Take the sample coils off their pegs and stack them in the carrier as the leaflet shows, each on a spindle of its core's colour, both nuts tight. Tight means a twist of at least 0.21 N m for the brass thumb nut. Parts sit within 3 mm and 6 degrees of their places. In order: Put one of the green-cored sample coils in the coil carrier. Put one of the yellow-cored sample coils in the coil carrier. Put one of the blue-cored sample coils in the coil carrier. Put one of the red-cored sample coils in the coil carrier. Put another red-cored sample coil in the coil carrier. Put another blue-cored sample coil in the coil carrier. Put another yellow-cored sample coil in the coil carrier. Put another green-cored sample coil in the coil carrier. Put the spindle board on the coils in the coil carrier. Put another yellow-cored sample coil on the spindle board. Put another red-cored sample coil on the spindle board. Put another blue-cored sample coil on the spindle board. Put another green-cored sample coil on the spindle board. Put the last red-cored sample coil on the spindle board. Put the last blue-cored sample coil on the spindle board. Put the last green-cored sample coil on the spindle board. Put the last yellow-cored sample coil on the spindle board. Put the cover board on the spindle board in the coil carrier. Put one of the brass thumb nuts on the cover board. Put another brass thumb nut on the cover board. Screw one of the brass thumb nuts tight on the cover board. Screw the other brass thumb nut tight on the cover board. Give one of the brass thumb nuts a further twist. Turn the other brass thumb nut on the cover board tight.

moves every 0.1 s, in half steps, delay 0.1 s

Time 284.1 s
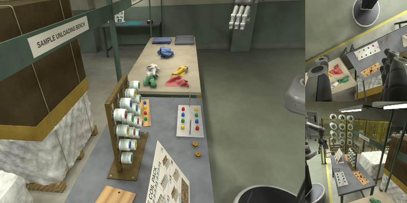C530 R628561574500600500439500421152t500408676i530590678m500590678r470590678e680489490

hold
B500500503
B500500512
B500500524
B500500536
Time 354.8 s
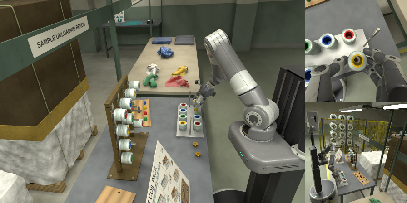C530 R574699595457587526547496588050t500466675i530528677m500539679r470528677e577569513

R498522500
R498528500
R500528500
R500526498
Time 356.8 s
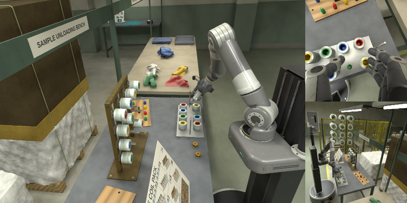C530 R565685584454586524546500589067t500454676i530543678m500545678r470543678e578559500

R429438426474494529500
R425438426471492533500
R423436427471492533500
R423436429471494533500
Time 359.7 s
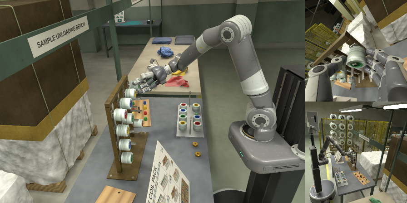C530 R475628527409536477510571570055t500460676i530537678m500538678r470537678e583547475

R502496498t500511497i500497499m500493498r500497499
R509492498t500520494i500490498m500488497r500490498
R519490498t500519494m500488497
R533492497t500519494i500490498m500482496r500490498
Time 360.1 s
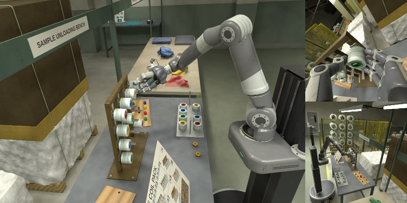C530 R476627527409536477510571570049t500466675i530532677m500539678r470532677e584547475

R546496495t500518495m500478496
R557498493t500517496r500494499
R566502495496500497500m500479496
R580518508484502489500t500516496i500495499m500480496r500496500
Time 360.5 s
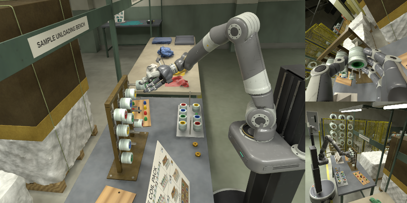C530 R485626526409536477510571570048t500468674i530528677m500539678r470528676e591544473

R591538525474502478500t500515496i500496499m500481496r500497500
R589554543468504469500t500514497i500497500m500482497r500498500
R585566556464506464500t500512497
R579572561465510462500
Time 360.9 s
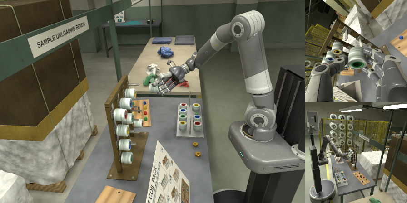C530 R502632529413542474520578559048t500467675i530528677m500539678r470528677e594544475

R577576565465512460500t500511497i500498499m500483496r500499499
R577574565465514460500t500510498m500485497
R576576567466516458500t500509498r500499500
R576574567468520457500i500499500m500484497r500499500
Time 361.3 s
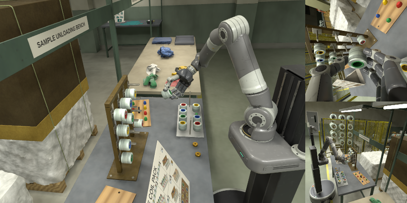C530 R522650543426559466550581531048t500467675i530528677m500539679r470529677e584551488

R577574565470522455500
R579572563473522454500
R579572563475524454500e457564559
R579572561477528454500t500509498
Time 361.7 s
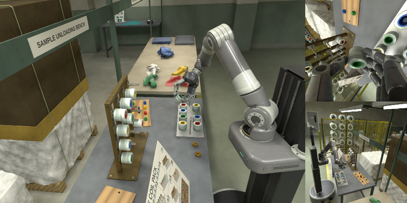C530 R540666557443572461577563503049t500467675i530529677m500539679r470529677e576562502

R580572559477530452500
R580572557479530451500
R577574554482532449500
R566572546485530452500
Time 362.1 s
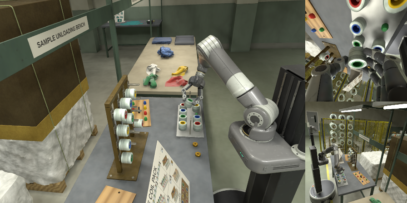C530 R556680569459581457591535478049t500467675i530528677m500539679r470529677e568578515

R554568535488526459500
R532556521493520472500
R513540509499510485500
R504520501501504494500
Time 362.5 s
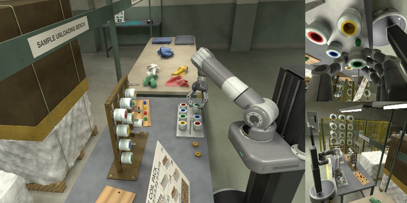C530 R570697578478586454589499455049t500467675i530528677m500539679r470528677e563594524

hold
hold
hold
hold
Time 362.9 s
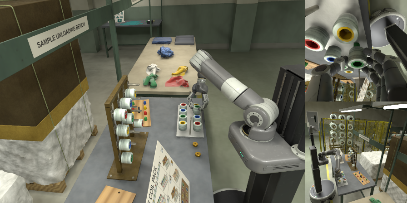C530 R571700578479587455588497453049t500467675i530528677m500539679r470528677e562596524

R498510500
R498522500502500498500t500508498m500485497r500501500
R498530500
R500528500502500500500
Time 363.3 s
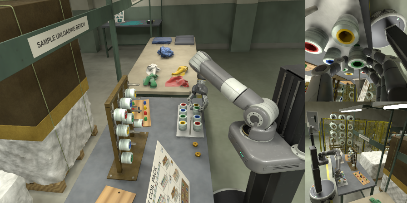C530 R571703578480587455588497453049t500467675i530528677m500539679r470529677e561597524

R500524500r500499500
R500520500
R500510500
hold
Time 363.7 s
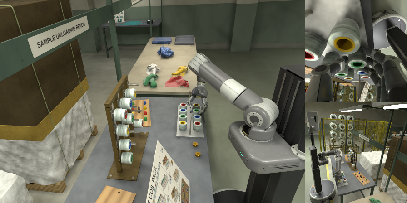C530 R571708578479587456588497453049t500466675i530528677m500539679r470529677e561601525

R500502500
hold
Rt500507499m500489498
R500504500t500502500m500496500r500499500
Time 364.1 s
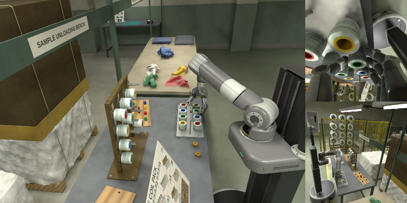C530 R571708578479587456588497453049t500466675i530528677m500539679r470529677e561601525

Rt500499500i500501500m500501500r500501500
Rt500498500i500503500m500502500r500502500
R500498500t500497500i500504500m500503500r500504500
R502480498t500496500i500505500m500504500r500504500
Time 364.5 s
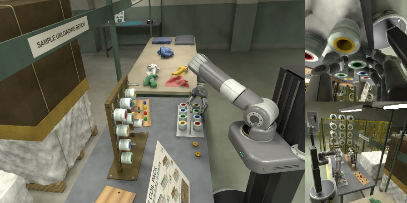C530 R571709578479587456588497453052t500465676i530529677m500540679r470531678e560601525

R503460496t500490500i500513501m500508499r500512500
R503444496502496502500m500505499
R501432494503490505500m500501499
R501422486510472512500m500498500
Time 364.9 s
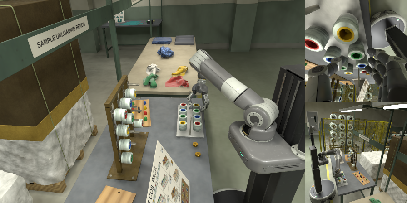C530 R571699578479588457589499455067t500456676i530542678m500547678r470542678e562596523

R501414474516456522500t500498500
R499410467519444526500i500501500m500498500
R497410467521438529500
R492416468523436529500
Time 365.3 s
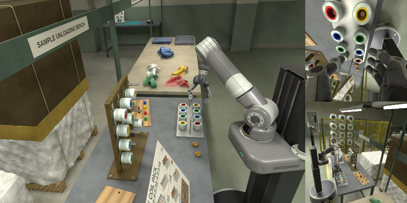C530 R571680572479590461598519490067t500454676i530543678m500545678r470543678e567577514

R490424467523434527500
R489432471523434525500
R485440474523436525500
R484448478524436523500
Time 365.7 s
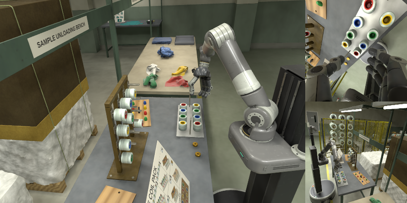C530 R569666566478592467587534536067t500454676i530544678m500544678r470543678e578560500

R484454480524436523500
R479460483524434521500
R478466487525434519500
R475472491527434520500
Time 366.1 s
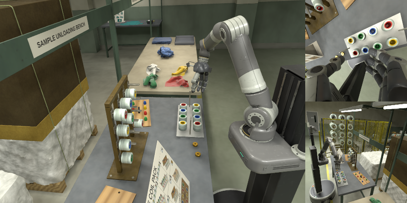C530 R565655562476594474551535579067t500454676i530544678m500544678r470543678e588550490

R477480493527436520500
R474486497525436517500
R469490500527434516500
R467496503527434516500
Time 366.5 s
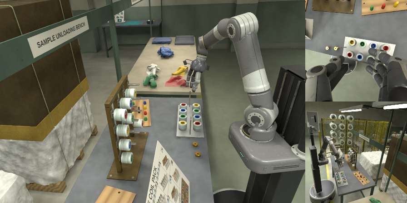C530 R559650561474595482494517598067t500454676i530544678m500544678r470543678e594547484

R466502505527434516500
R465510509530434514500
R465514511530434512500
R460518514531434510500
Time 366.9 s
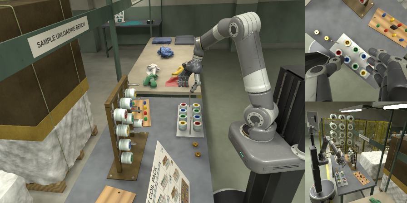C530 R551651563471595489445493583067t500454676i530544678m500544678r470543678e595546483

R460524518531434510500
R457532522531434508500
R456538524533434509500
R454542527533436507500
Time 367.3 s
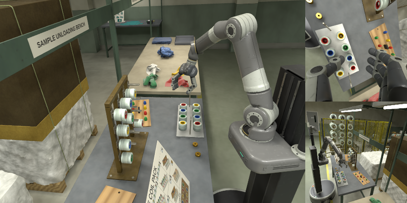C530 R543656567469595495415475547067t500454676i530544678m500544678r470543678e593547486

R453546531534436505500
R450552535534434505500
R448558536536434505500
R445562540536436503500
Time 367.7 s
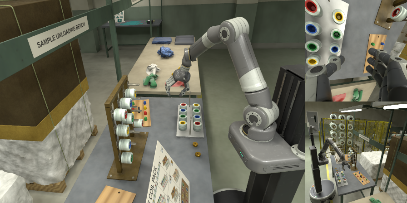C530 R532667574466594502406467493067t500454676i530544678m500544678r470543678e589552494

R442566543536436501500
R442570545537436499500
R444570546537438499500
R447562542535444499500
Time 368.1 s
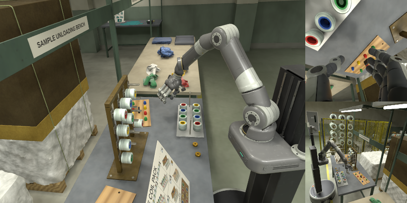C530 R518683585463592510427478435067t500454676i530544678m500544678r470543678e584561506

R450550535531452498500e482542539
R463530523523466499500e487528524
R473512511514478501500e493514513
R489502504508490502500e499504504
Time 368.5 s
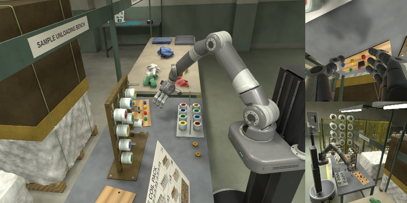C530 R508693591461591515453494412067t500454676i530544678m500544678r470543678e580570515

hold
hold
hold
hold
Ri500501500r500501501
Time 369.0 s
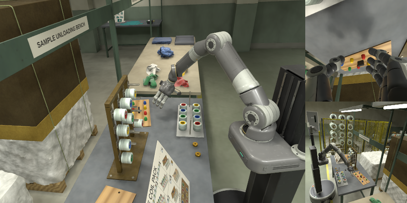C530 R507693592460590516455496411067t500454676i530544678m500544678r470543678e580570516

Rt500493503i500513502m500507502r500513503
Rt500479505i500538501m500522504r500538501
Rt500463503i500555494m500536502r500555494
Rt500461498i500556484m500536498r500557484
Rt500475497i500538483m500525496r500543480
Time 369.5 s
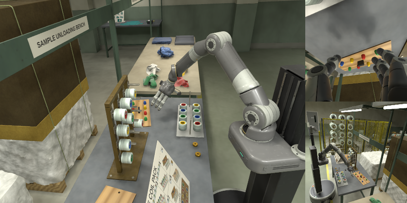C530 R507693592460590516455496411107t500435681i530579680m500565682r470579680e580570516

Rt500487497i500521488r500525483
Rt500492497i500511492r500511491
Rt500496498i500509494r500506495
R500500502t500502499i500507494m500497500
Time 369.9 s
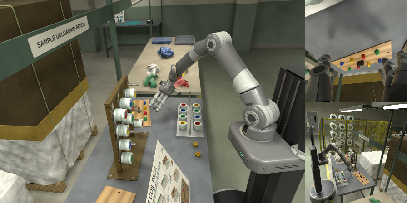C530 R507693592460590516455496411152t500409677i530618662m500590679r470621660e580570516

R500498510495508497500t500511499i500505496m500489499
R500496522489516496500m500489499
R485504536487526493500t500510499m500490499
R468514547486536489500t500508499m500489500
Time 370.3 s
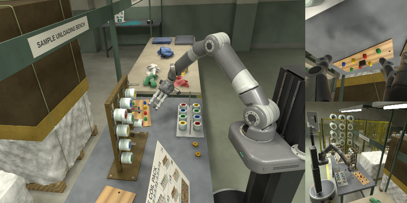C530 R507692594462591514449493414139t500417677i530625656m500580678r470625657e577572516

R445518542488542487500t500508500m500488500
R430516533495546487500t500507500m500488500
R418510520503550486500t500507500m500488500
R409506508509552487500t500507500m500488500
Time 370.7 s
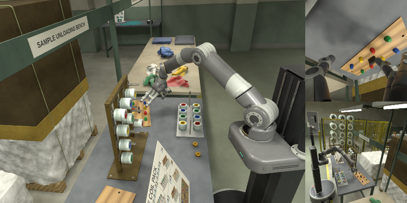C530 R499695603473595515428490431120t500425676i530625656m500568678r470625657e561587516

R403504497512552492500t500507499m500488500
R402502490515552497500t500508499m500488500
R409502484518548500500t500509500m500488500
R420504480520542502500t500510500m500488500
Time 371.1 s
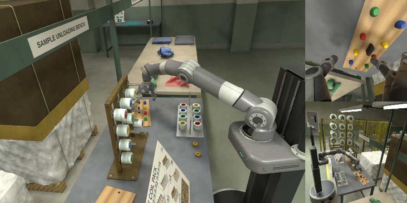C530 R477696604490595529405499470094t500434676i530625656m500552678r470625657e543606509

R446510483516528503500t500510500m500488500
R473514491509516504500t500510500m500488500
R492510498t500509500m500488500
Rt500512500m500495500
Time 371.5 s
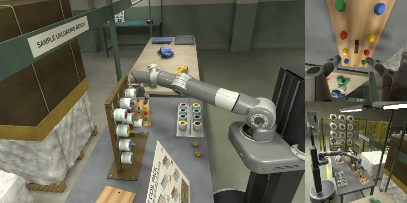C530 R465698601497592540400500493070t500445676i530625656m500538678r470625657e536619504

Rt500512500m500495500
R500498500500500500500t500512500m500497500
Rt500512500
Rt500512500
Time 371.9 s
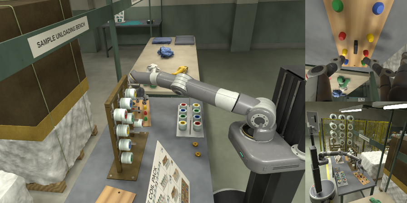C530 R465699601497591540400500494049t500457676i530625656m500530678r470625657e535619504

R500500500t500505499i500498502m500491498r500499501
Rt500503500i500499500m500499500r500500499
R500510500t500504499i500499501m500496499r500499500
R502526500t500510498i500495504m500490497r500497502
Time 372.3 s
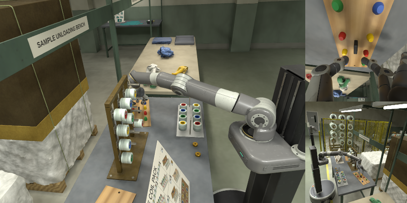C530 R465699601497591540400500494036t500466676i530624657m500525677r470624657e536619504

R502540502t500502500i500501499m500503501r500503497
R500550502r500503497
R500548500r500503497
R500538500502500500500r500503497
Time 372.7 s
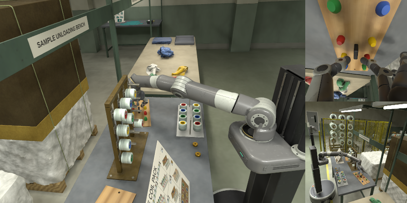C530 R465707601497591540400500494031t500471675i530623658m500525677r470618663e535624505

R500524500r500504497
hold
R500502500500500500500
Rr500505496
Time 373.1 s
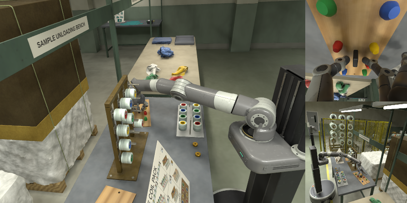C530 R465713601497591541400500494035t500469675i530625657m500528678r470618663e535627505

Rr500505496
Rt500504500m500495500
hold
Rt500504500m500495500
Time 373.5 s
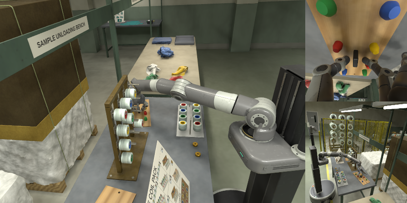C530 R465713601497591541400500494035t500469675i530625657m500528678r470623658e535627505

Rt500504500m500495500
Rt500504500m500495500
Rt500504501m500495500
Rt500504501m500495500
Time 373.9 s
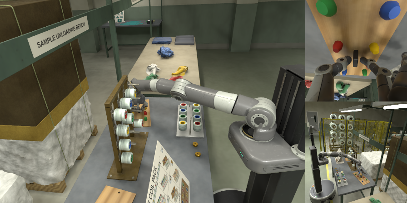C530 R465713601497591541400500494022t500475675i530625657m500521678r470623659e535627505

Rt500504500m500495500
Rt500506500m500495500
Rt500506500m500495500
Rt500501500m500494500
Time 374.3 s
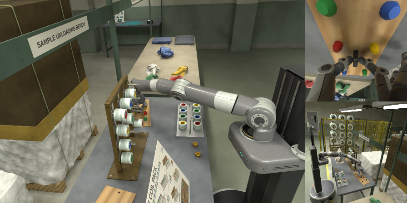C530 R465713601497591541400500494012t500479676i530625657m500515678r470623659e535627505

Rt500507497i500497503m500487495r500501499
R500500500t500516492i500495505m500475487r500497502
Rt500523488i500493506m500467480r500493505
R502492498t500522489i500492506m500468481r500492506
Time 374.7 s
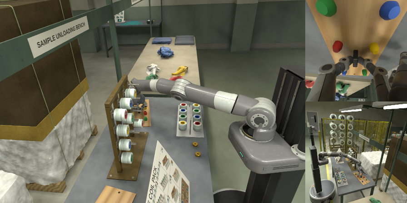C530 R465713601497591541400500494008t500481676i530623659m500512678r470621661e535627505

R500476498t500523490i500492506m500467482r500494504
R500458500i500492506r500498502
R502442500i500492505m500467481
R520428504500502500500i500492505r500502499
